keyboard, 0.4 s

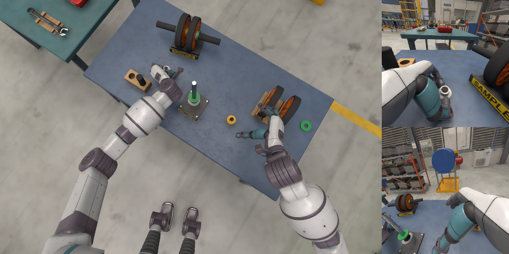R 219 845 179, -48 78 40, 64 0 77, 119, tips 21 -14 152, 30 130 154, 6 130 155. L -145 1151 528, 24 83 51, 90 1 -44, 19, tips 25 -30 133, 26 -85 135, 8 -54 90. Camera 1154, -1 98 18, 100 1 0

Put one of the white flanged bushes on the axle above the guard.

L> r6 x15 thumb 0 -4 -1 index 0 3 -1 middle 0 0 -3
